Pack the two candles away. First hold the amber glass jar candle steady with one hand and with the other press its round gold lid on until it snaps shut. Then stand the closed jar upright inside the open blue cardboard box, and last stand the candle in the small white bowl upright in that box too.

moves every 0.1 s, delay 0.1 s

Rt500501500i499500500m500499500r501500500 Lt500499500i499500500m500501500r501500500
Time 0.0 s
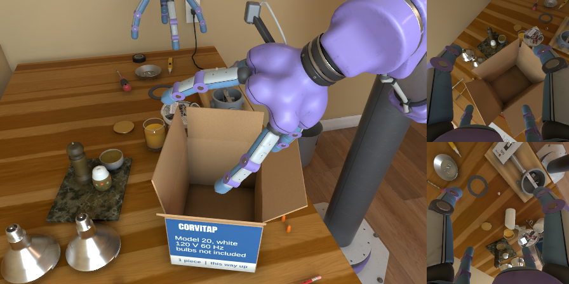C540 R462598505500600500526500404195t500390679i609500679m500609679r391500679 L504583360444575535508463593195t500610679i610500679m500390679r390500679

R491502498498500503500t500512500i488500500m500488500r512500500 Lt500488500i488500500m500512500r512500500
R478506495494500507500 Li488500500m500512500r512500500
R467510493490501510500t500510500i489500500m500489500r511500500 Lt500489500i489500500m500511500r511500500
R461511491488501512500t500506499i490500499m500490499r510500499 Lt500494500i489500500m500511500r511500500
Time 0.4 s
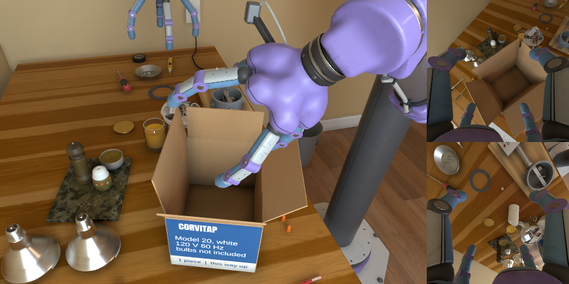C540 R454600503492599492526495404175t500402679i597500679m500597679r403500679 L504583360444575535508463593175t500598679i598500679m500402679r402500679

R454510490485501514500t500505500i489500500m500489500r511500500 Lt500495500i489500500m500511500r511500500
R447509490483502517500t500505500i489500500m500489500r511500500 Lt500495500i489500500m500511500r511500500
R445508492482502519500t500507500i488500500m500488500r512500500 Lt500494500i489500500m500511500r511500500
R449505493482502519500t500508500i489500500m500489500r511500500 Lt500493500i489500500m500511500r511500500
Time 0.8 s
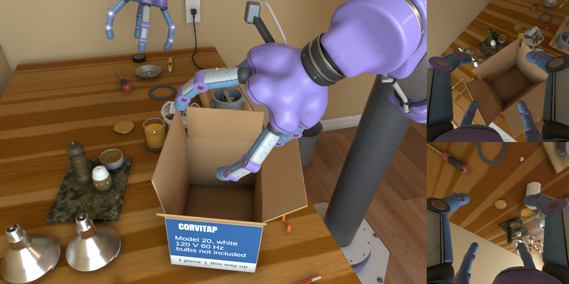C540 R433604499470591471527479406155t500409679i584500679m500584679r416500679 L504582360444575535508463593156t500591679i585500679m500415679r415500679

R457502495483503518500t500509500i489500500m500489500r511500500 Lt500492500i489500500m500511500r511500500
R464500498485503516500t500509500i488500500m500488500r512500500 Lt500491500i489500500m500511500r511500500
R470499499487503515500t500509500i488500500m500488500r512500500 Lt500491500i488500500m500512500r512500500
R474498500488503513500t500509500i488500500m500488500r512500500 Lt500491500i488500500m500512500r512500500
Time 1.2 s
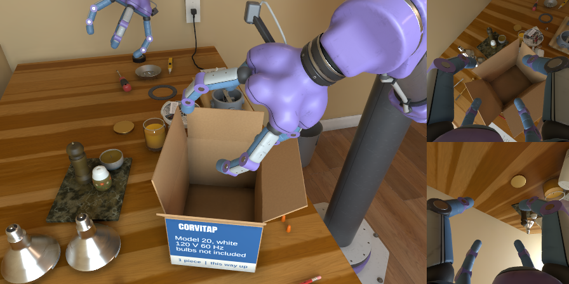C540 R417604497450574455530467411130t500421679i570500679m500570679r430500679 L504583360444575535508463593132t500580679i571500679m500429679r429500679

R482499500491502509500t500509500i488500500m500488500r512500500 Lt500491500i488500500m500512500r512500500
R491500500496501505500t500509500i489500500m500489500r511500500 Lt500491500i488500500m500512500r512500500
Rt500511500i495500500m500495500r505500500 Lt500489500i490500500m500510500r510500500
R500500500t500512500i496500500m500496500r504500500 Lt500488500i495500500m500505500r505500500
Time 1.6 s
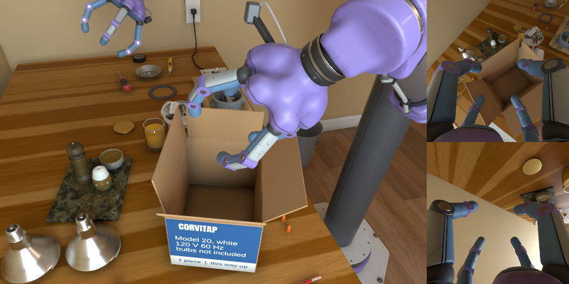C540 R412603497443566451532462413106t500432679i558500679m500558679r442500679 L504583360444575535508463593106t500568679i557500679m500443679r443500679

Rt500512500 Lt500488500i496500500m500504500r504500500
Rt500504499i490500498m500490498r510500498 Lt500499499i497500499m500503499r503500499
Rt500501500i499500500m500499500r501500500 Lt500490497i481500495m500519495r519500495
Rt500502500 Lt500497499i498500499m500502499r502500499
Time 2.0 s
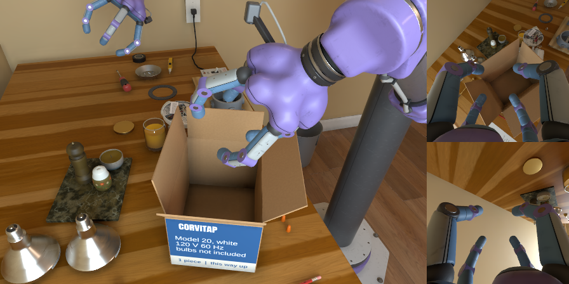C540 R412603497443566451532462413091t500441679i552500678m500552678r448500678 L504583360444575535508463593090t500559678i551500678m500449678r449500678

R499500500499500501500 Lt500484497i482500495m500518495r518500495
R497499499497500502500 Lt500499501i509500502m500491502r491500502
R494499499495500505500
R491498500493501507500 Lt500505502
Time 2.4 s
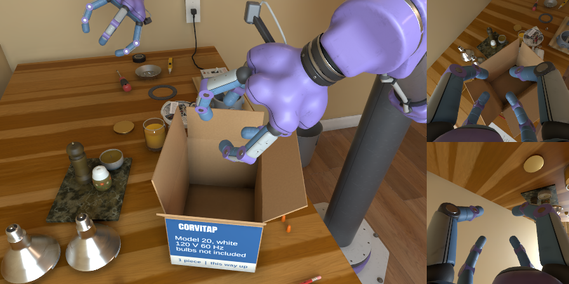C540 R410603496440561448534460415092t500444679i555500679m500555679r445500679 L504583360444575535508463593083t500552678i550500678m500450678r450500678

R488497501491502509500
R486495503489503511500
R487495505489504513500
R487495508489505513500
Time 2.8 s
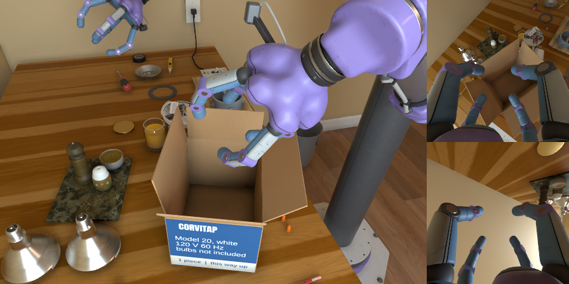C540 R405600497431545443536454419092t500444679i555500679m500555679r444500679 L504582360444575535508463593087t500553679i553500678m500447678r447500678

R489495511490506512500
R490495513491506512500
R492496513493506510500
R494497512494505508500
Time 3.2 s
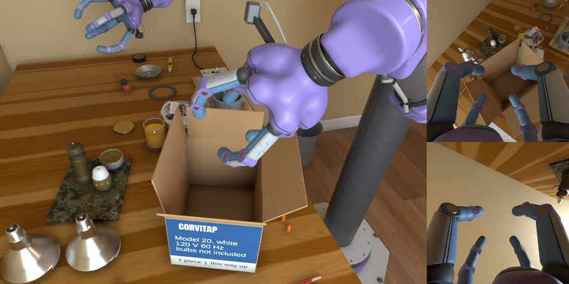C540 R400597502421525445538450422092t500444679i556500679m500555679r444500679 L504582360444575535508463593087t500553679i553500678m500447678r447500678

R497497509496504506500
hold
R500500501
hold
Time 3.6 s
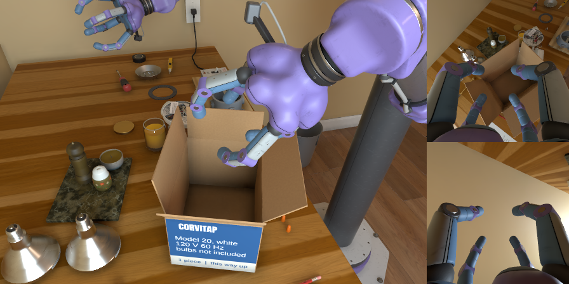C540 R400596505417519447538449423092t500444679i556500679m500555679r444500679 L504583360444575535508463593087t500553679i553500678m500447678r447500678

hold
hold
R500498507495504506500
R501495514490509511500
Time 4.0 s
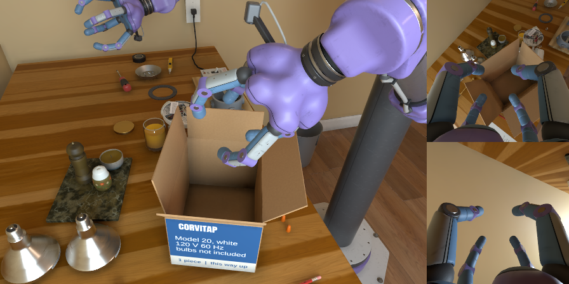C540 R399596506416516448538448423092t500444679i556500679m500556679r444500679 L504583360444575535508463593087t500553679i553500678m500447678r447500678

R504496521487514514500
R508497524486518514500
R514502524485523512500
R519506523484527509500
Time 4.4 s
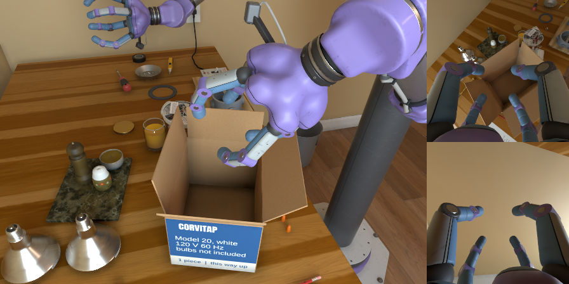C540 R402594516405491470529440426092t500444679i556500679m500555679r444500679 L504582360444575535508463593087t500553679i553500678m500447678r447500678

R521512515483528502500
R522519503483527493500
R521524491483524486500
R519527475483519480500
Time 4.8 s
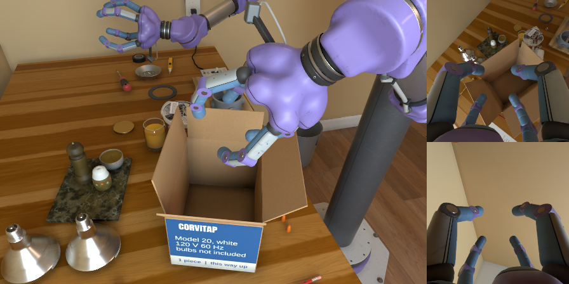C540 R411601520401496509498423436092t500444679i556500679m500556679r444500679 L504583360444575535508463593087t500553679i553500678m500447678r447500678

R516528460482514475500
R512527443482507471500
R508524432482501468500
R506522427483496467500
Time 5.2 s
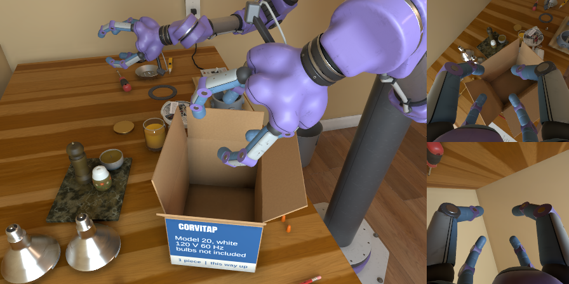C540 R416614499409538517458419459092t500444679i556500679m500556679r444500679 L504583360444575535508463593087t500553679i553500678m500447678r447500678

R505520426484493467500
R506519429486491467500
R507519433487491466500
R511520443490491464500
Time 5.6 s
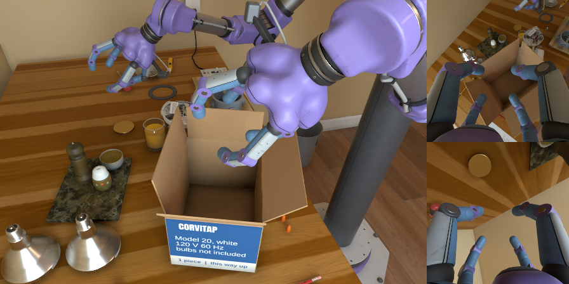C540 R419624469437577497427439468092t500444679i556500679m500556679r444500679 L504583360444575535508463593087t500553679i553500678m500447678r447500678

R515520452493491464500
R519518464496492465500
R523517475499493466500
R524514486501493468500
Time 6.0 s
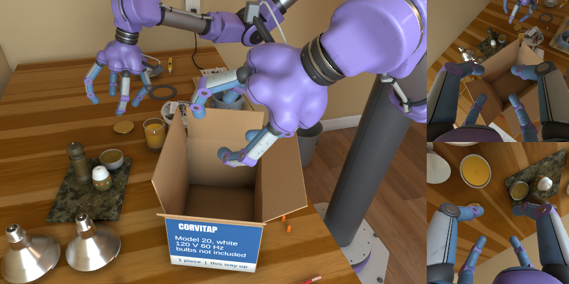C540 R429633452483598486410479461092t500444679i556500679m500556679r444500679 L504583360444575535508463593087t500553679i553500678m500447678r447500678

R525512494502494472500
R524509501503495476500
R524508505504496478500
R517505505503497485500
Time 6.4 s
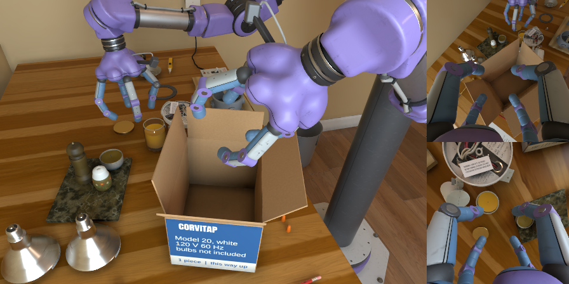C540 R440637451520597490412513454092t500444679i556500679m500556679r444500679 L504583360444575535508463593087t500553679i553500678m500447678r447500678

R508502503502499493500
R502500502501500498500
hold
hold
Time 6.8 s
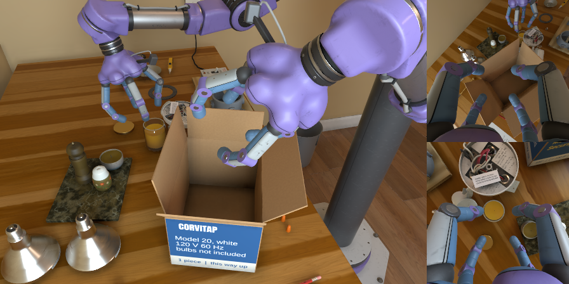C540 R443637452526596492414520453092t500444679i556500679m500556679r444500679 L504583360444575535508463593087t500553679i553500678m500447678r447500678

hold
Rt500496500i499500500m500499500r501500500
Rt500468500i497500500m500497500r503500500
Rt500470501
Rt500466497
Rt500466492
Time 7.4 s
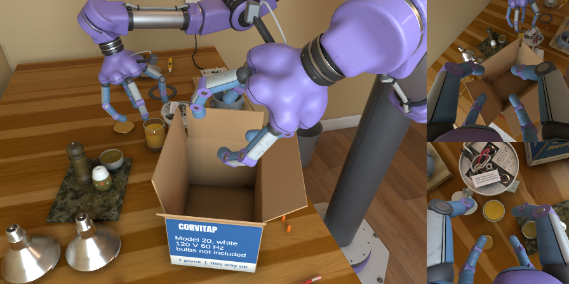C540 R443637452526596492414520453121t500413679i553500679m500553679r447500679 L504583360444575535508463593087t500553679i553500678m500447678r447500678

Rt500467490r501500500
Rt500475492
Rt500484494
Rt500488495
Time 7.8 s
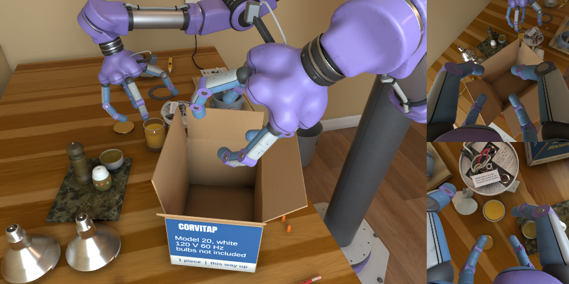C540 R443637452526596492414520453155t500378669i553500679m500553679r448500679 L504583360444575535508463593087t500553679i553500678m500447678r447500678

Rt500489495
Rt500490496
Rt500491496
Rt500491495
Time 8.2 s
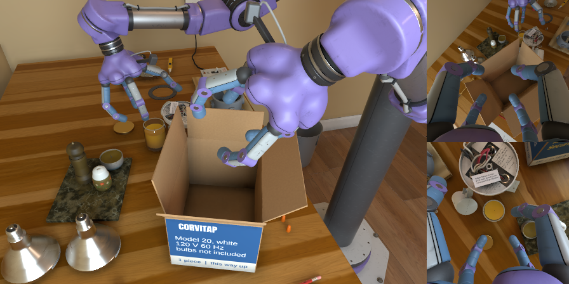C540 R443637452526596492414520453169t500364663i553500679m500553679r448500679 L504583360444575535508463593087t500553679i553500678m500447678r447500678

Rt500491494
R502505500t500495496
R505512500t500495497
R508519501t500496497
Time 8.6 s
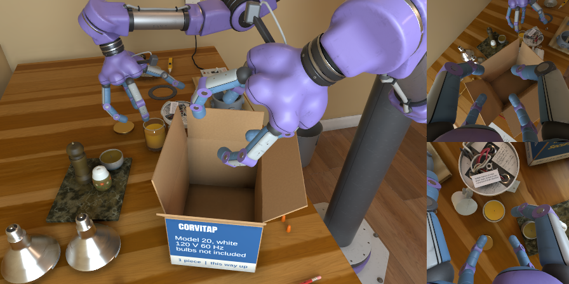C540 R444641452526596492414520453178t500355657i553500679m500553679r448500679 L504583360444575535508463593087t500553679i553500678m500447678r447500678

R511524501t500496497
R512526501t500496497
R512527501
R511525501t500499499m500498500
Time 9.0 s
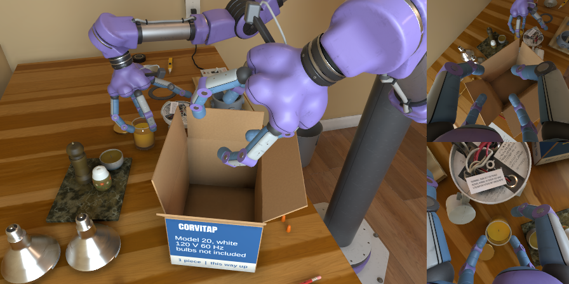C540 R448651452526596492414519453187t500350654i553500679m501556679r446499679 L504582360444575535508463593087t500553679i553500678m500447678r447500678

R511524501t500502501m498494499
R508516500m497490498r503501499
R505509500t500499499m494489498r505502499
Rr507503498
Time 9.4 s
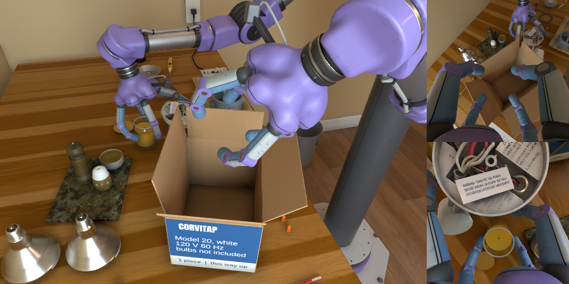C540 R450655452525596491414518453186t500352655i553500679m502557679r445499679 L504583360444575535508463593087t500553679i553500678m500447678r447500678

Rm495491499r509504499
Rr510505498
R502504501
R498504502
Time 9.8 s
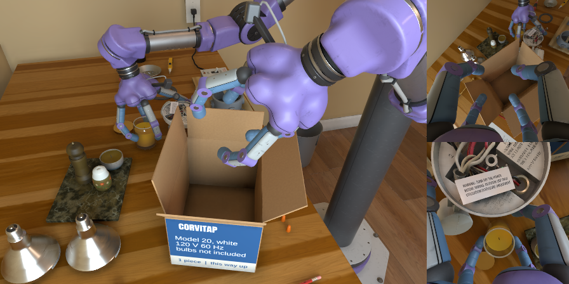C540 R450655452525596491414518453189t500350653i553500679m502559679r446500679 L504583360444575535508463593087t500553679i553500678m500447678r447500678

R492504502
R487502502
R485501502r499504501
R485499502m495494499r497506501
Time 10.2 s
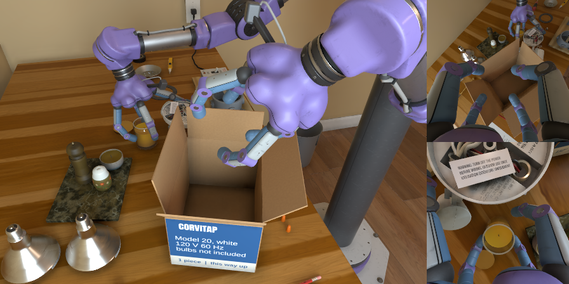C540 R446656453527596492414520453183t500350653i553500679m500552679r450500678 L504583360444575535508463593087t500553679i553500678m500447678r447500678

R487499501m497495499r494505502
R492499501r497500500
Rr500497500
hold
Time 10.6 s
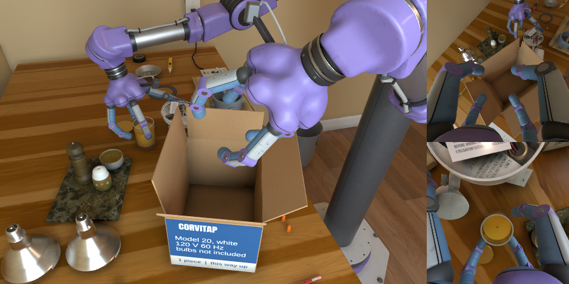C540 R442656454527596492414520453178t500350653i553500679m497548678r446501679 L504583360444575535508463593087t500553679i553500678m500447678r447500678

Rm500499500
Ri495500500r504499500
Ri495500501r505500501
hold
